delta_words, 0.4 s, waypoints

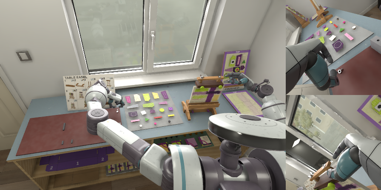R 659 747 1038, -100 3 4, 3 -5 100, 23, tips 21 28 153, 22 89 154, 9 54 92. L -199 1047 1011, 0 100 1, -99 0 -11, 13, tips 24 -35 133, 26 -82 136, 9 -54 93. Base. Camera 1112, 1 67 75, 100 -2 0

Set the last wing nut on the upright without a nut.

R right 0 close 1t500500500i500500500m500500500 L down 58 near 1 tipnear 1 cw 2 open 1t500499500i500500500m500500500 B500500500
